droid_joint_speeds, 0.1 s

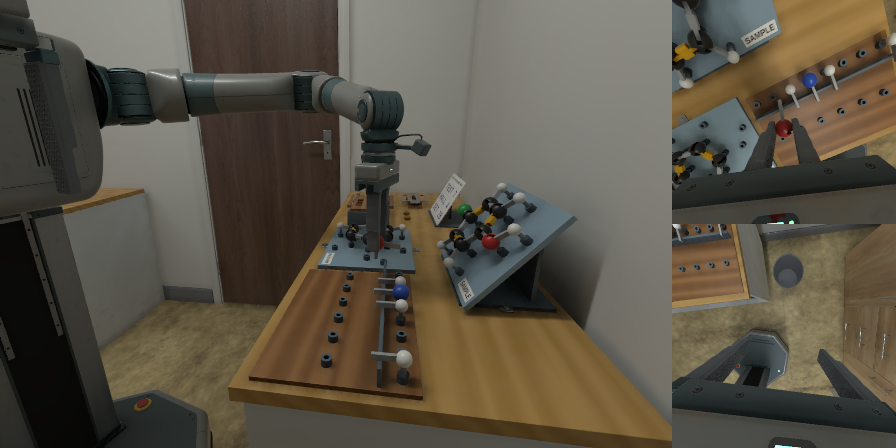R joints 122 41 -104 127 -67 82 -99, 453 -172 288, 0 0 -100, 0 -100 0, 128. L joints 96 48 -105 93 94 -78 42, 644 325 102, 0 -1 -100, -4 -100 1, 29. Torso joints 658. Base. Camera 834 -285 337, -40 87 -29, 91 42 -2

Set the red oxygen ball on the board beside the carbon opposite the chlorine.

[0.02, 0.00, 0.01, -0.02, 0.03, 0.02, -0.01, 0.00, 0.16, 0.20, -0.20, 0.14, 0.03, 0.10, 1.19, 0.80, -0.013, 0.000, 0.000, 0.00]
